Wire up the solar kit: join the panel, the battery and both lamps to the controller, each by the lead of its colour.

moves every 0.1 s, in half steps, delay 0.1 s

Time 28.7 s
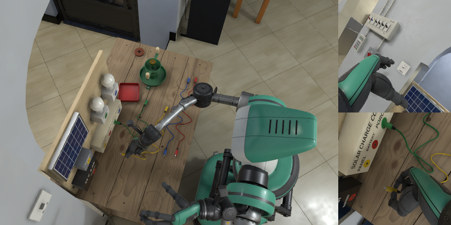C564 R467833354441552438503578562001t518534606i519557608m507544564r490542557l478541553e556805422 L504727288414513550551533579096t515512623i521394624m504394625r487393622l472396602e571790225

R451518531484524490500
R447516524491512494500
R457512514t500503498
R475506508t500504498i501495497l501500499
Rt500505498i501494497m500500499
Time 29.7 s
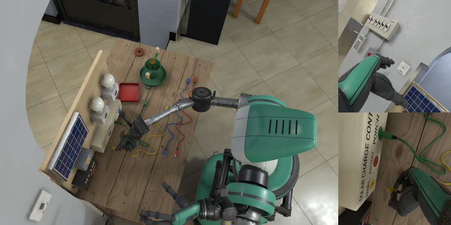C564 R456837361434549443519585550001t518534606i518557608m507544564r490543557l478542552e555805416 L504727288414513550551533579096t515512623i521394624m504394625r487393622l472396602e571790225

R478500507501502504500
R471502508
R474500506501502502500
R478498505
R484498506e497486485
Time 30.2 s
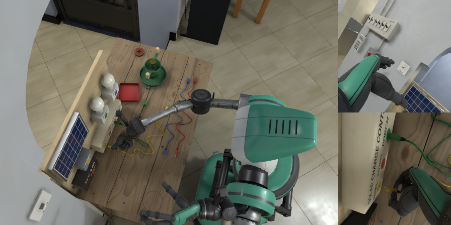C564 R450837363432548444518585550001t518534606i518557608m507544565r490543557l478541552e554803412 L504727288414513550551533579096t515512623i521394624m504394625r487393622l472396602e571790225

R486500505e499484487
R488500507e498486489
R491500504e500492492
R495498503t501503499i501496498r499500501e501496496
Rt501504498i501495497r499500500
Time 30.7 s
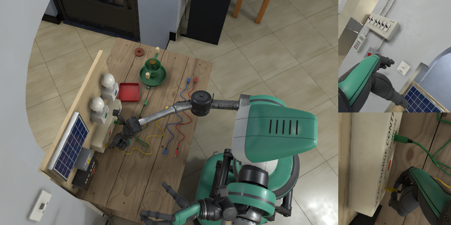C564 R447837364432548444518585550001t517534606i518557608m507544565r490543557l478541552e553800409 L504727288414513550551533579096t515512623i521394624m504394625r487393622l472396602e571790225

Ri501494497m500500499l500500499
Rt501505498r500500499
Rt502509496i502490495
R498498500499498504500t503518489i504483488m500500501r500500501l501500501
R498496500501496506500t504527481i506475479l501500501
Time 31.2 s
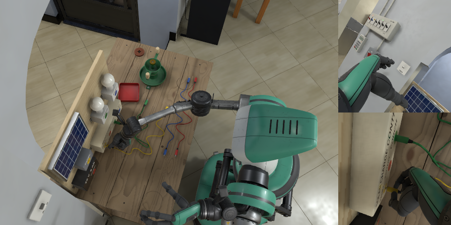C564 R447837364432548444518585550001t517534606i518557608m507544564r490542557l478541552e553800408 L504727288414513550551533579096t515512623i521394624m504394625r487393622l472396602e571790225

R495498503t505528480i507474478m500501500r500500499l501500500e499492504
R491498504i507473477m500501499e498484493
R488496505r500501498l500501499e497484487
R486496507i507472476m500500499e497488485
R483496510e498488483
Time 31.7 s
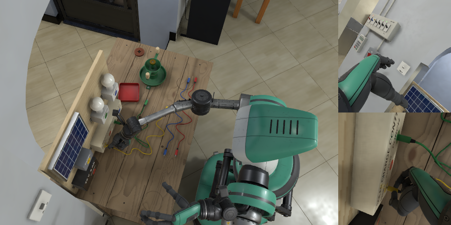C564 R446837364432546443515585551000t517536606i518558608m507545564r490543556l478541552e553799409 L504727288414513550551533579096t515512623i521394624m504394625r487393622l472396602e571790225

R483498510e498488481
R485498511e498490481
R481498512e497490477
hold
hold
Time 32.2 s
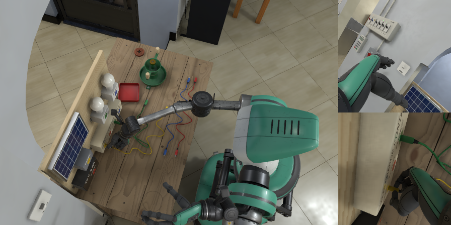C564 R445837364432546443515585551000t516537605i518559608m507545563r490543556l478542551e553796405 L505726287414513550551534579096t515512623i521394624m504394625r487393622l472396602e571790225

hold
hold
hold
R492500508t506524482i507472478m500500499l500500499
R497500505t505521486i506475482r500500499
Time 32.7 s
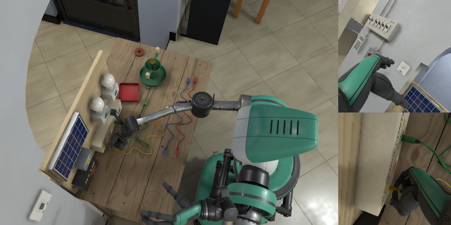C564 R444837364432546443515585551000t516537605i518559608m507545563r490543556l478542551e553796405 L505726287414513550551534579096t515512623i521394624m504394625r487393622l472396602e571790225

R501500504t504517490i505479486m500501498r500501498l500500499
R504498501t504513493i504482490m500501498l500501499
R506498501t503509495i503487493
R504498499t502505497i502491495
R504498499t501504498i501492496m500499501l501499500
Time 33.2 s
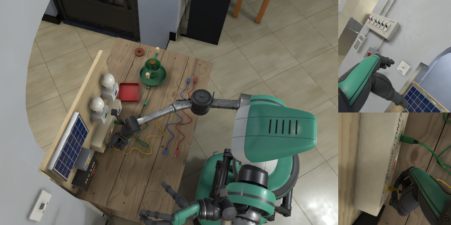C564 R445837364431546443515585551001t517536606i519558609m507546561r490544554l477543550e553796408 L503727288414513550551533579096t515512623i521394624m504394625r487393622l472396602e571790225

Rt500504498i500493496r500500501l501499501
Rt500503499i501494497m500499502
Ri501495497m500500502r500499502
Rt500502499m500500502l501499502
Rm500500502r500499502 Li499500500m500507500r500502500
Rm500499502 Li497500500m500533494r500520501l501508504
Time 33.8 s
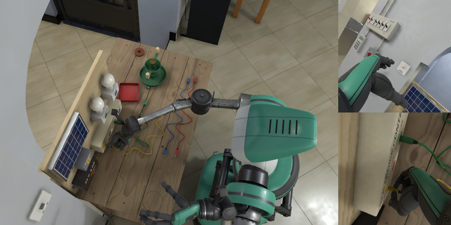C564 R445837364432546443515585551001t517535606i518558609m507545563r490543557l478541551e553796409 L504727288414513550551533579096t515512623i521394624m504394625r487393622l472396602e571790225

Li495500500m501555473r501551487l503537506
Li495500500m502550457r502562457l507561486
Lm502526461r502541448l506552460
Lm501508479l504525456
Lm500502493l500503475
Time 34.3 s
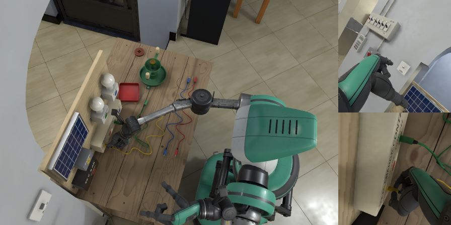C564 R445837364432546443515585551001t517535606i518557609m507544565r490542558l479541552e553796409 L504727288414513550551533579072t515512623i515395624m506455581r489460575l479461578e571790225

Lm500501495l501500492
Lm500500496r500500498l501500498
Ri501496498m500500501r500499501l500500501 Lr500500498l500500498
Lt500499500i500504501r500500497l500500496
Rt500501499i500498499r500500501 Lt500494502i500512502l500500497
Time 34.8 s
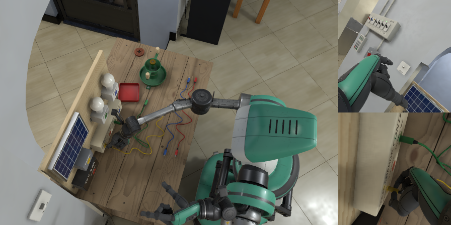C564 R445837364432546443515585551001t517535606i518558609m507544565r490542558l478541553e553796409 L504727288414513550551533579072t515512623i515395624m506457574r490460568l479461562e571790225

R500498498t500499500i499500500m500500499r500501499l500500499 Lt500488501i500517497
Ri500501500m500500499 Lt500486500i500514494
Rt500498500i500502500 Lt500489497i500511487
Rt500497500i500502499 Lt500491493i501511486
Rt500496500i500503499 Lt500489486i501511490
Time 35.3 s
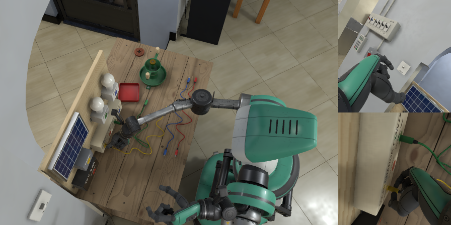C564 R445837364432546443515585551004t517533606i518560609m507544565r490543558l478541552e553796408 L504727288414513550551533579043t515496623i515418615m506457574r490460566l479461560e571790225

Rt500494500i499508499m500499504r500500502l500500502 Lt500490485i501510495
Rt500496500i499506499m500500506r500497504l500500503 Lt501489489i501509499
Rm500500506r500497504l500499503 Lt501489495i501505500
Rm500500505r500499502l500499502 Lt501490499i500504500
Rr500500502l501498504 Lt500500499i500502499
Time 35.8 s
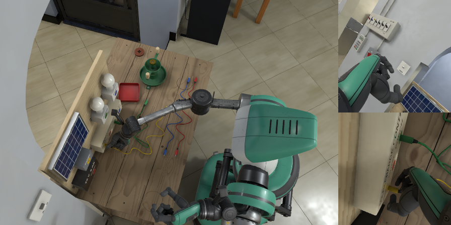C564 R445837364432546443515585551013t517527606i517567607m507544571r490540561l478540555e553796408 L504727288414513550551533579019t517478607i517432608m506457574r490460566l479461560e571790225

Rr500500502 Lt500505500i500501500
Rm499500501r500500502 Lt500501500
Rr500500502l500500502 Lt500498500
Rm500500501r500500502 Lt500496500
Ri500499500 Lt501495500
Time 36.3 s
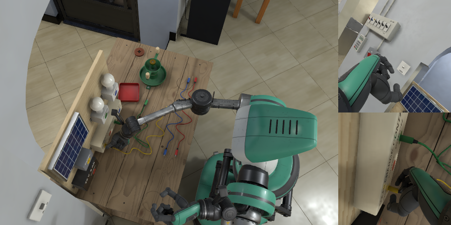C564 R445837364432546443515585551013t517527606i517567607m506543574r490540565l479539559e553796408 L504727288414513550551533579017t517477606i517433608m506457574r490460566l479461560e571790225

Lt500498500i500504499m500500499l500500499
Lt500501500i500501500m500499500l501500500
Lt500500499i500501500m500499500
Lt501498500i500499500m500500501
R511494507
R527484515
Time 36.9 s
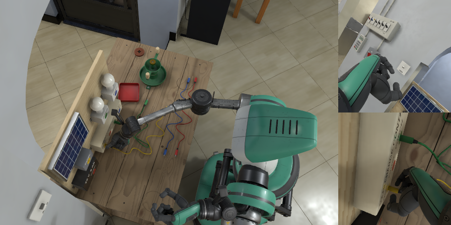C564 R445837364432546443515585551013t517527606i517566607m506543574r490540565l478539560e553796408 L504727288414513550551533579014t517474606i517434608m506456574r490460566l479461560e571790225

R549472518
R567460514
R578442510506496501500
R582422509511494505500
R575406522520490509500
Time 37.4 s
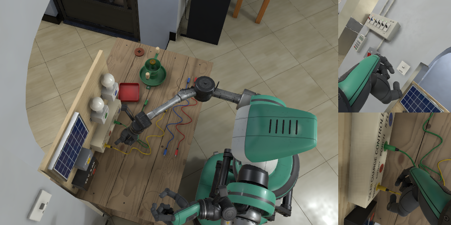C564 R458829368431546444514584552013t517527606i517566607m506543574r490540565l478539560e557793426 L504727288414513550551534579013t518473606i517434608m506457575r490460566l479461560e571790225

R562398542528486513500
R552394558534484514500
R549394561535484517500
R547394561537482517500
R547394561537482517500
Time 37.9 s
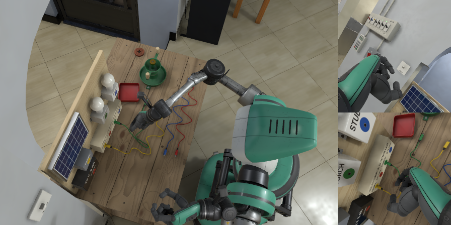C564 R474804379432551448498570572013t517527606i517566607m506543574r490540565l478539560e567780441 L504727288414513550551533579013t518473606i517434608m506457575r490460566l479461560e571790225

R549392561537484517500
R549394561535484517500
R549396561536484515500
R547398561536484515500
R549396561537484517500
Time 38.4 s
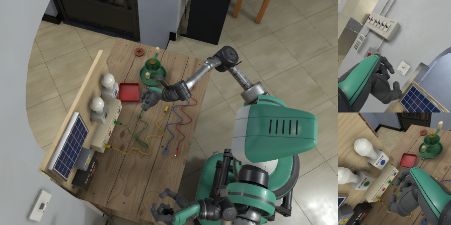C564 R487777395431557455477542588013t517527606i517566607m506543574r490540565l478539560e580769451 L504727288414513550551533579013t518473606i517434608m506457575r490460566l479461560e571790225

R549398561537484517500
R546402558533486516500
R543410553529486515500e553480521
R533430543524488512500
R524450530519492509500
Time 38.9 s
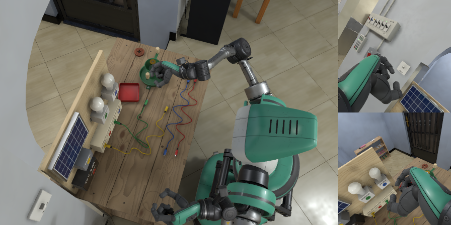C564 R498752411428559463461510591013t517527606i517566607m506543574r490540565l478539560e594763459 L504727288414513550551533579013t518473606i517434608m506457575r490460566l479461560e571790225

R513474515511496505500
R505488505
hold
hold
hold
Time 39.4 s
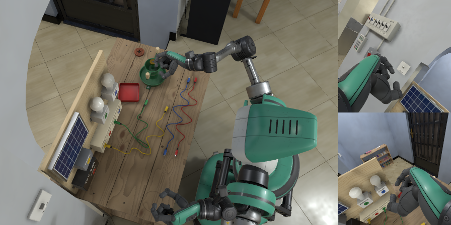C564 R502745415428560466457500590013t517527606i517566607m506543574r490540565l478539560e598762460 L504727288414513550551533579013t518473606i517434608m506457575r490460566l479461560e571790225

hold
L500500500
R500500500 L496504499502502499500
L487512501505504495500
L475524502511508490500
L462536505516514483500
L452550511522520478500e468544513
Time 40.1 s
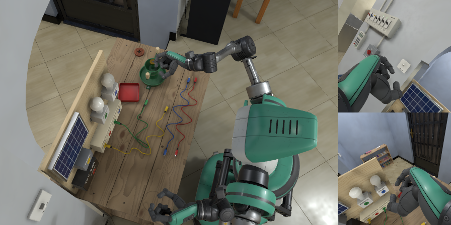C564 R502745415427560466457500590013t517527606i517566607m506543574r490540565l478539560e598762460 L501729288416514553555529579013t518473606i517434608m506457575r490460566l479461560e570792226

L445562524525526475500e458554521
L439570539529530472500e452558528
L437580557533534467500e448560535
L442586581534540463500e442564546
L448588605536546461500e438566559
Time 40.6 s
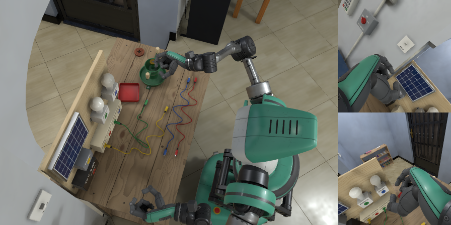C564 R502745415427560466457500590013t517527606i517566607m506543574r490540565l478539560e598763460 L488746297435517575575495566013t518473606i517434608m506457575r490460566l479461560e559805231

L460586632536550461500e436564571
L477584657532554460500e435560583
L495580682528558459500
L517576704521560464500
L536582716507558473500
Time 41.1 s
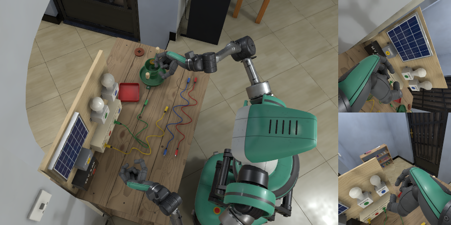C564 R502745415427560466457500590013t517527606i517566607m506543574r490540565l478539560e597763460 L481767334481506598585452520013t518473606i517434608m506457575r490460566l479461560e542821251

L548592711488552489500
L551602691473542508500e466508597
L551614666463536526500e475500580
L549620639456532539500e481496570
L546624616454530547500e485498564
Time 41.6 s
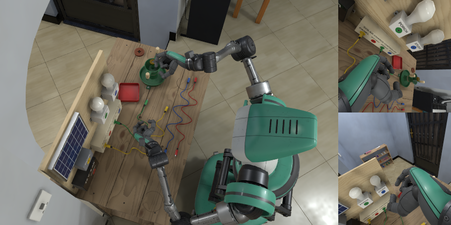C564 R502745415427560466457500590013t517527606i517566607m506543574r490540565l478539560e598762460 L494792385524519595584447489013t518473606i517434608m506457575r490460566l479461560e531826277

L545620597453530550500e488494557
L542614580455530551500e492494551
L540602565460528548500e495492546
L535590550465526543500e496492540
L532578539468524538500e496494534
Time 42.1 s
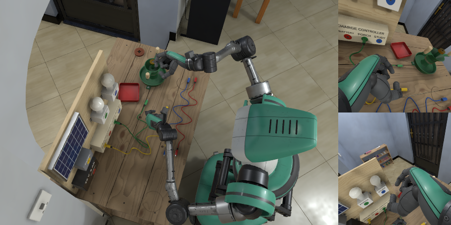C564 R502745415427560466457500590013t517527606i517566607m506543574r490540565l478539560e598762460 L507824409530564571596480478013t518473606i517434608m506457575r490460566l479461560e529825292

L526562529474520533500e497494528
L520548521479516526500
L511530513486512517500
L507518506491508510500
L504506501
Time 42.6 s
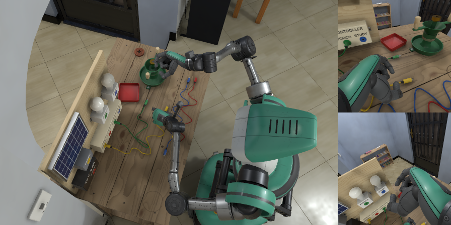C564 R502745415427560466457500590013t517527606i517566607m506543574r490540565l478539560e598762460 L512840415521584550593498464013t518473606i517434608m506457575r490460566l479461560e528823299

hold
hold
L503508511
L507516524502502500500
L508526535
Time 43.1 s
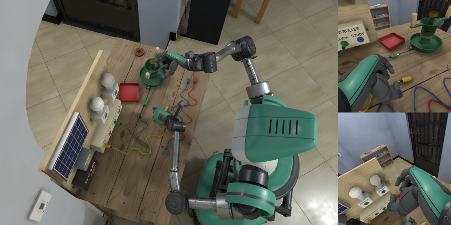C564 R502745415427560466457500590013t517527606i517566607m506543574r490540565l478539560e598763460 L513842417520585549593500463013t518473606i517434608m506457575r490460566l479461560e528823300

L510530537500504500500
L508534529
L505534515
L501532504
L500524500
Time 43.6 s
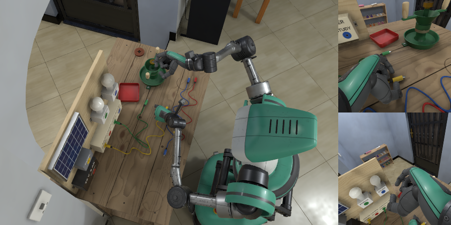C564 R502745415427560466457500590013t517527606i517566607m506543574r490540565l478539560e598763460 L515850424521585549592500461013t518473606i517434608m506457575r490460566l479461560e531827306

L500514500
hold
Lt499500500
hold
Lt499498500i500503500
Lt499495500i500505500
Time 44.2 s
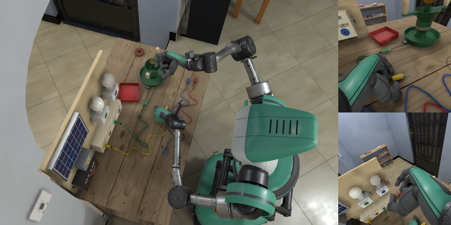C564 R502745415427560466457500590013t517527606i517566607m506543574r490540565l478539560e598763460 L515853424521585549592500461013t518473606i518434607m506457575r490460566l479461560e531828306

Lt500495500
Li501505500
Li501505500
Lt500498500
Lt499498500i500505500
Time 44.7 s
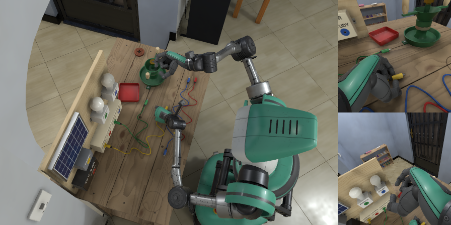C564 R502745415427560466457500590013t517527606i517566607m506543574r490540565l478539560e598763460 L515853424521585549592500461004t518468606i518440608m506457574r490460566l479461560e531828306

Lt499501500i500502500
Lt500498499i500503499m500500499l500500499
Lt500494498i501506497m500500497r500499498l500500498
Lt500492497i501508496r500500497l501500497
Lt500492497m500500497r500500497
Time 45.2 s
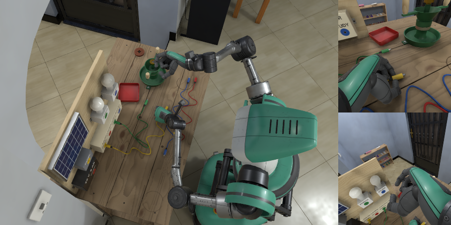C564 R502745415427560466457500590013t517527606i517566607m506543574r490540565l478539560e598763460 L515853424521585549592500461002t518467606i519443608m506457573r490460565l479461559e531828306

Lm500500497r500500497l501500497
Lm500500497r500500497
Lm500500497r500500497l500500498
L500498498m500500497r500499497l500500498
L497482495e493488494
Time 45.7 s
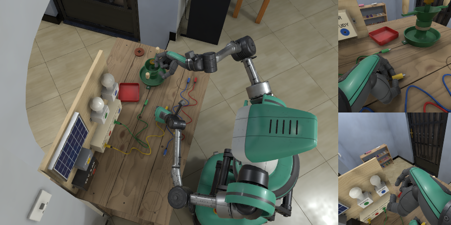C564 R502745415427560466457500590013t517527606i517566607m506543574r490540565l478539560e598763460 L515853424521585549592500461001t518466606i519444607m506457568r490460560l479461555e531828306

L495464488t500494497i501506497m500500497r500499497l500499498e488480491
L483444475503494497500t501496498i501504498m500500497e486476482
L469436458504484493500t501497499m500499498r500499499l500499499
L447440438506470485500r500498500l500499500
L432450424507460479500m500499501
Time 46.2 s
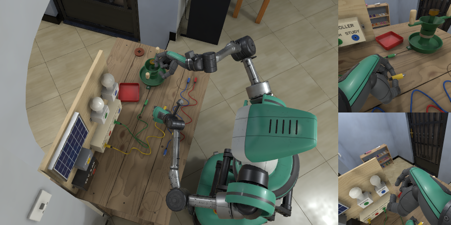C564 R502745415427560466457500590013t517527606i517566607m506543574r490540565l478539560e598762460 L511843419520584551594498466001t518466606i519443608m506456564r490459557l478460552e529824302

L425458416508454477500t500496498m500499500l500499500
L425458416507454479500t501495497i501506497r499500499l500499499e494488455
L427458417507454479500t501494497m500500499e493484459
L430456415508454477500t501493497i501507497r500499499e496482464
L436458415508454477500t500494498i501506497m500500499r500499499e498484467
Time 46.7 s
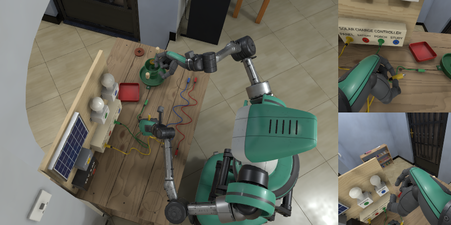C564 R502745415427560466457500590013t517527606i517566607m506543574r490540565l478539560e598763460 L492831399513576563598481503002t518466606i519443608m506455564r490458557l478458552e527822291

L439458413508454477500t500493497i501507496e497482470
L443460412508454477500t500494497e496484472
L447458413508454477500t501493497e498482475
L455458413507454479500t501494497i501506497e498480475
L460458410507454479500t501493497
